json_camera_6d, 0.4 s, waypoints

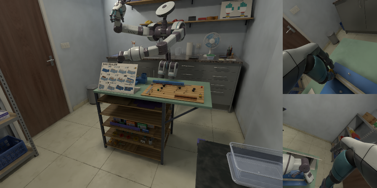R -247 -787 1527, 4 91 41, -62 34 -70, 119, tips 21 -14 152, 30 130 154, 6 130 155. L -265 -249 1741, 4 92 40, 64 28 -71, 10, tips 20 -42 153, 34 -72 155, 9 -72 154. Base. Camera 1395, -4 -91 -41
{"right": {"position": [-0.247, -0.787, 1.527], "rotation": [0.780, 0.228, -0.583, -0.625, 0.342, -0.702], "gripper": 0.119, "thumb": [0.021, -0.014, 0.152], "index": [0.030, 0.130, 0.154], "middle": [0.006, 0.130, 0.155]}, "left": {"position": [-0.265, -0.249, 1.741], "rotation": [0.766, -0.285, 0.577, 0.642, 0.280, -0.714], "gripper": 0.010, "thumb": [0.020, -0.042, 0.153], "index": [0.034, -0.072, 0.155], "middle": [0.009, -0.072, 0.154]}, "base": [0.000, 0.000, 0.000]}

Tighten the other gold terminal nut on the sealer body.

{"right": {"position": [-0.247, -0.787, 1.527], "rotation": [0.779, 0.230, -0.583, -0.626, 0.341, -0.702], "gripper": 0.119, "thumb": [0.021, -0.014, 0.152], "index": [0.030, 0.130, 0.154], "middle": [0.006, 0.130, 0.155]}, "left": {"position": [-0.265, -0.248, 1.742], "rotation": [0.353, -0.389, 0.851, 0.935, 0.110, -0.337], "gripper": 0.015, "thumb": [0.021, -0.039, 0.154], "index": [0.034, -0.076, 0.155], "middle": [0.009, -0.075, 0.154]}, "base": [0.000, 0.000, 0.000]}
